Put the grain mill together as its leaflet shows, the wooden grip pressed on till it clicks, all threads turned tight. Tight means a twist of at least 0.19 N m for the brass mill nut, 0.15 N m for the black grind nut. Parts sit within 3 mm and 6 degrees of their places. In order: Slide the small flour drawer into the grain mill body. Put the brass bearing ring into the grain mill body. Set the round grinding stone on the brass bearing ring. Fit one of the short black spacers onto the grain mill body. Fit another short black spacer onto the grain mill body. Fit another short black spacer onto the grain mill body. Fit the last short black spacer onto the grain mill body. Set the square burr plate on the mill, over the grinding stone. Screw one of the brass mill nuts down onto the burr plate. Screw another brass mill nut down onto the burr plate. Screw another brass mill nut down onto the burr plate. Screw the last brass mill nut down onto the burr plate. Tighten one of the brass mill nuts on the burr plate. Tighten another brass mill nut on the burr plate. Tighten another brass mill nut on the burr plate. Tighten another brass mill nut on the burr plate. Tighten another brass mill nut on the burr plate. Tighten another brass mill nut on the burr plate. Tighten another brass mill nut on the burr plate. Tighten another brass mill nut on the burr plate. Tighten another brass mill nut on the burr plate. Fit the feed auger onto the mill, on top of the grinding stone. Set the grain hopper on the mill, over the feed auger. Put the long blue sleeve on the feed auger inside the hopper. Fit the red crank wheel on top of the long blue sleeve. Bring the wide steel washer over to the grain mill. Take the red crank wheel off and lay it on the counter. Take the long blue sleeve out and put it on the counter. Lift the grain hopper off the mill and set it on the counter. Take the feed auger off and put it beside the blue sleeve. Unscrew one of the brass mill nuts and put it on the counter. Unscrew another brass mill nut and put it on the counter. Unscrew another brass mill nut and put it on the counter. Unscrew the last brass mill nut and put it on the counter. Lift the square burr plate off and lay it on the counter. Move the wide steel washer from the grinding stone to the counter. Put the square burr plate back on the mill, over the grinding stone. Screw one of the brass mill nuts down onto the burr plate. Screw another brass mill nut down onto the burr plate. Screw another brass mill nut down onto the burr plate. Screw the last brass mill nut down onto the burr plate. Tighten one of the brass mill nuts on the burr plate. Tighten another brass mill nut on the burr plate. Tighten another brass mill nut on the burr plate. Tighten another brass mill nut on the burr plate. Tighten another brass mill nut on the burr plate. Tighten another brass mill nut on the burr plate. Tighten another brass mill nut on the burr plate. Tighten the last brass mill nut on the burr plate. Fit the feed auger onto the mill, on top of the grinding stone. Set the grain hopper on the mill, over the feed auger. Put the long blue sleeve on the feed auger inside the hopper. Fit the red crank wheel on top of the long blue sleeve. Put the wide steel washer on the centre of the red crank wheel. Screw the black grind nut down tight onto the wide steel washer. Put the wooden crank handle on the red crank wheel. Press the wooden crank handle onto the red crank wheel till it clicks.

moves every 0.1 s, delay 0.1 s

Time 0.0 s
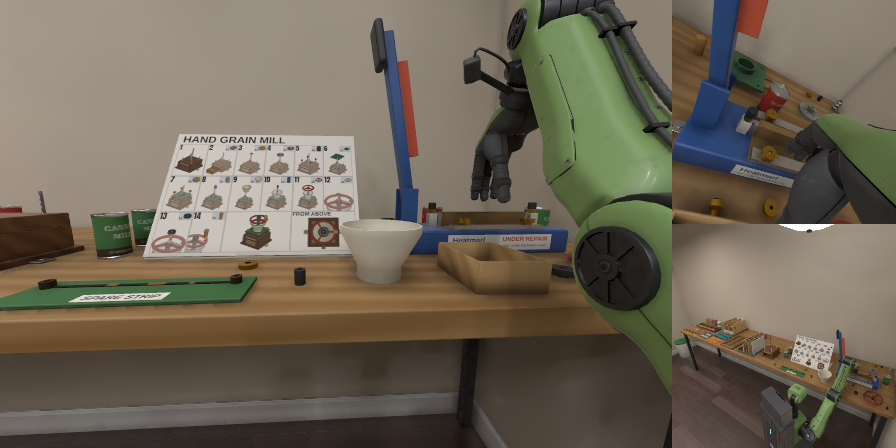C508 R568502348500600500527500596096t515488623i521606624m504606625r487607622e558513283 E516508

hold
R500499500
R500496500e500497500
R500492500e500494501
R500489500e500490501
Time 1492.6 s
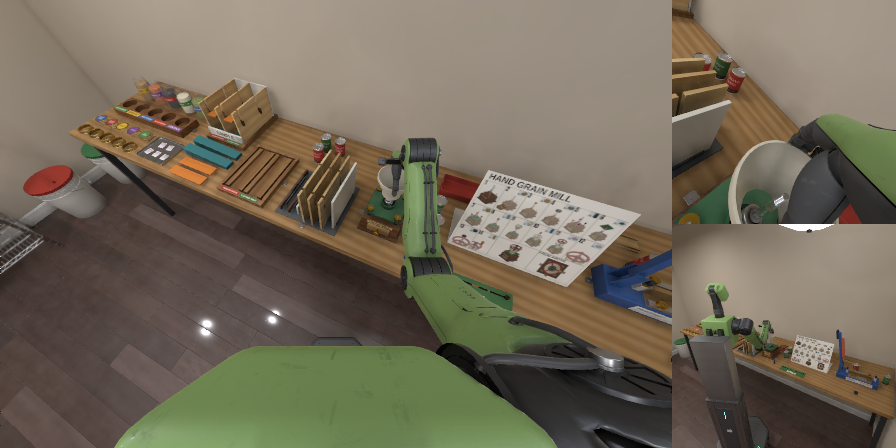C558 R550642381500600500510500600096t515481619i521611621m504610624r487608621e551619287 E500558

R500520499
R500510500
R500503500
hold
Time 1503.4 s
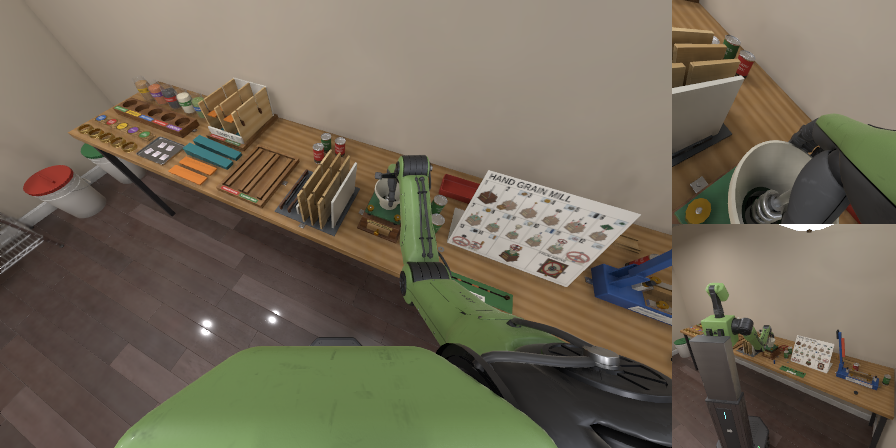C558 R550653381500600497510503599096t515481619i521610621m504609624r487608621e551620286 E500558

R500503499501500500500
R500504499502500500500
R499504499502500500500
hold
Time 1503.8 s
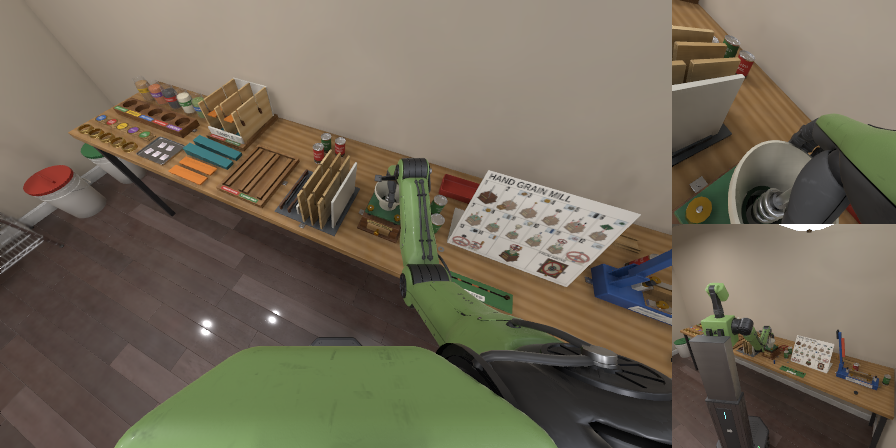C558 R550655381500600499510501600096t515481619i521610621m504609624r487608621e551621286 E500558

R500501500
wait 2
Rt499506502i499493503m501495501r501497501
R500499500t500502500i500498501m500498500r500499500
R500497500t500499500i500500499m500501500r500501500
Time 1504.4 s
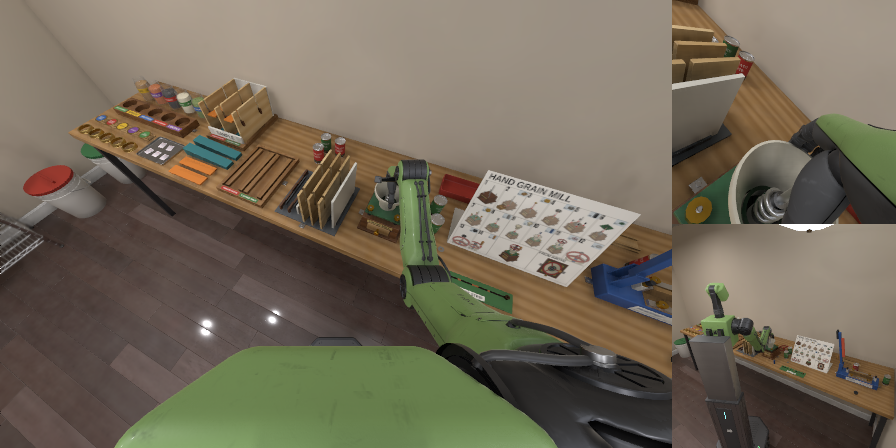C558 R550655381500600499510501600096t515480619i521611621m504610624r487608621e551621285 E500558

R500494500t500498499i500501499m500502499r500502499
R500485500t497497498i500503498m500503498r500504498
R500475500t500496497i500505497m500504497r500504497
R500464500500501500500t500491494i500511492m500513490r500513491
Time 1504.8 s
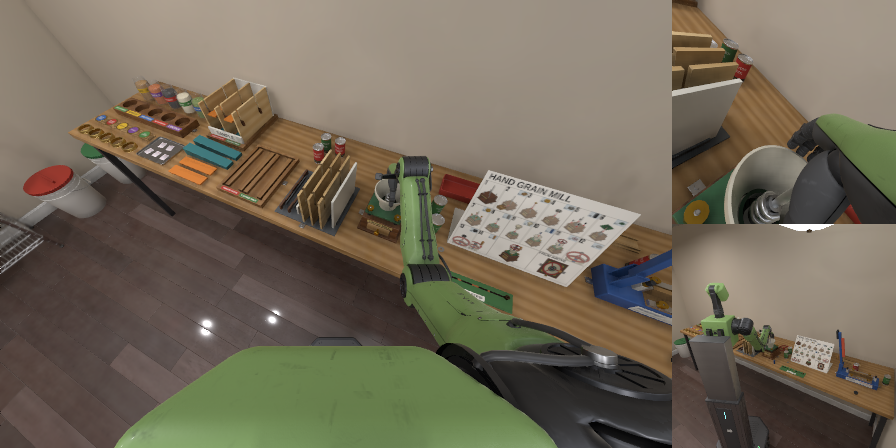C558 R550651381500600499510501600096t514477618i521613620m504612622r487611620e551621286 E500558

R500456500
R500456500m500508494r500510493
R500463500
R500478500
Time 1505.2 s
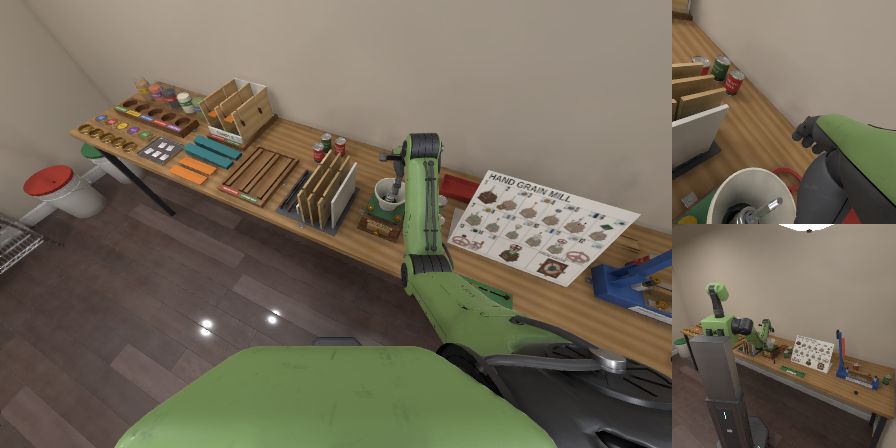C558 R550634381500600500511500599096t515469612i521623612m504624613r487624611e551617290 E500558

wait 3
R500500500
hold
Rt501502501i499498502m500493502r500498500
Rt501507505i497493506m500462503r500476507
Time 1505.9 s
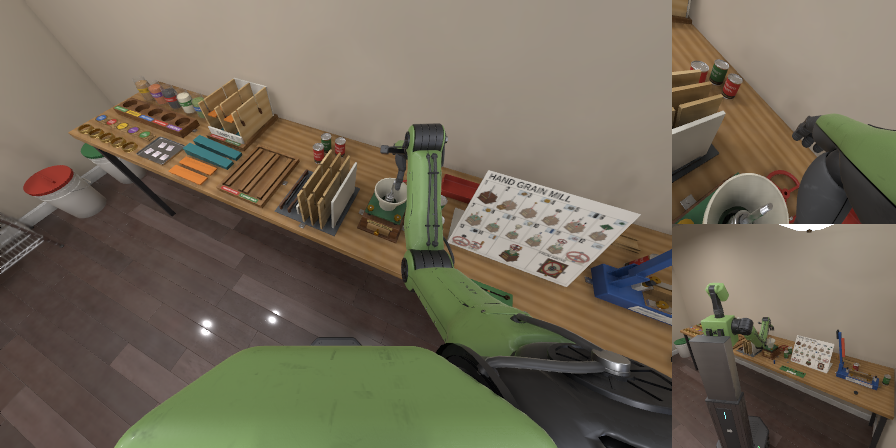C558 R550630381500600499511501599096t515469612i521623612m504623614r487624610e551615292 E500558

Rt500513509i495486510m501432485r501436497
Rt499515509i495485509m502434466r502425471
Rt502512506i497488506m502460461r503445454
Rt500507503
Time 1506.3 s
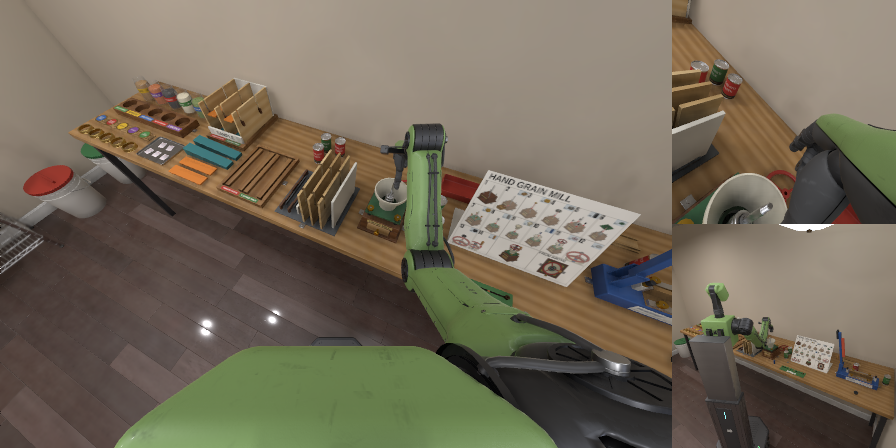C558 R550630381500600499511501599078t515485622i516608623m506548585r489545586e551615292 E500558

hold
Rm500499496r500499493
R501502498500501500500t500505501i500496501m500499498r500500495
R507510490500503500500t500513502i500489502
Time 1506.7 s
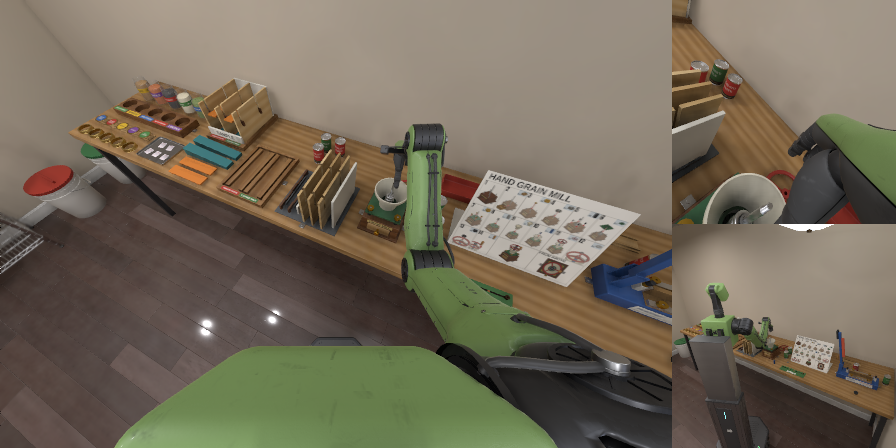C558 R550630381500600499511501599072t515488623i515605624m506544575r490540569e551615292 E500558

R514519481500506500500t500514501i500488501
R519526472500508500500t500511500i500487500
R520528466499509500500t500506500i500489500
R520527462499509500500i500488500
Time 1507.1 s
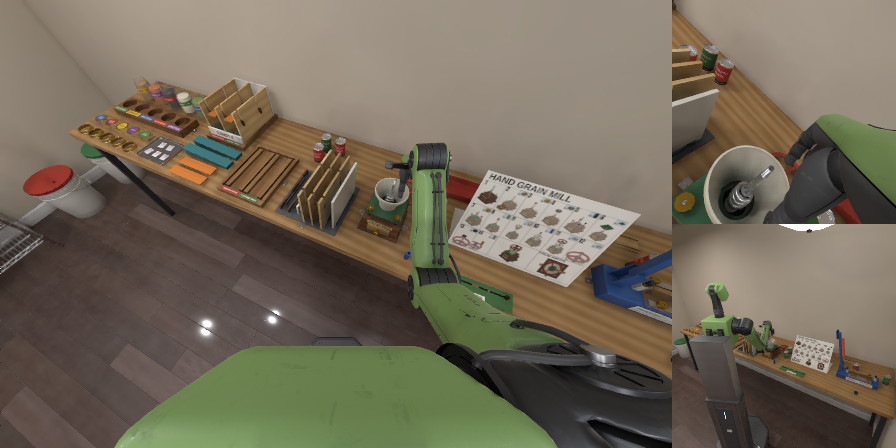C558 R557640370499600499521501598046t515504626i515588625m506543575r490540566e557623281 E500558

R519526461500509500500t500502498i500488500
R517524459500508500500t500509500i500488500
R516522458500507500500t500511500i500495500
R514521457500506500500t500511500i500495500
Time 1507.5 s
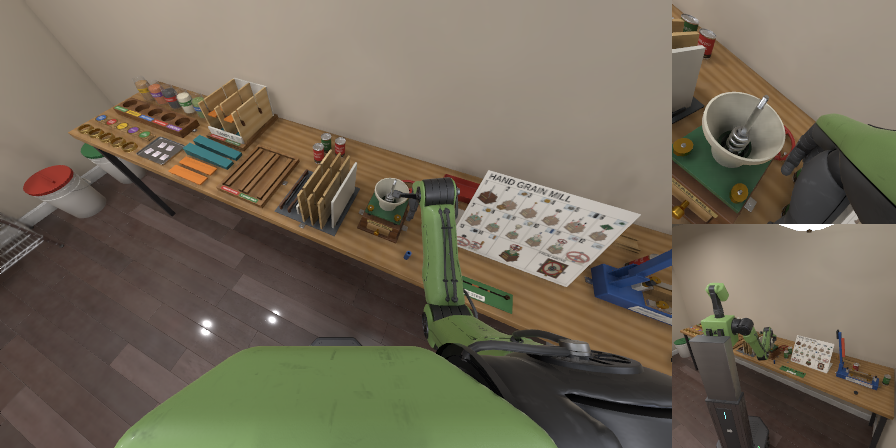C558 R565650353500600499533501594033t515511625i515574626m506543575r490540566e564630262 E500558

R512523458500505500500t500509500
R509532467t500502499i500495499
R505540478500499500500t501518497i502479495m500500498r500500498
R502545490500497500500t500504500i499500500m500501500r500500499
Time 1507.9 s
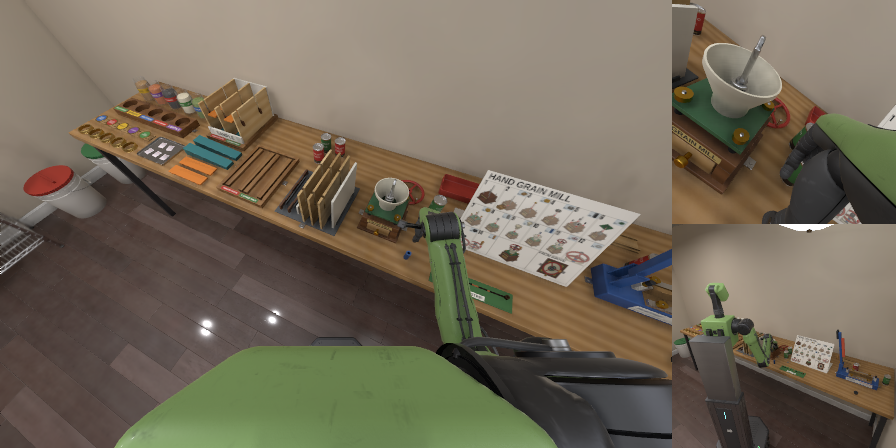C558 R569661340500600500537500593023t515518624i516570625m506543574r490540566e568632248 E500558

R500544497500496500500t501514498i501490498m500500499r500500499
R499537500500496500500t499495501i498511502m500500501r500500501
R499528500i499507501
R500515500
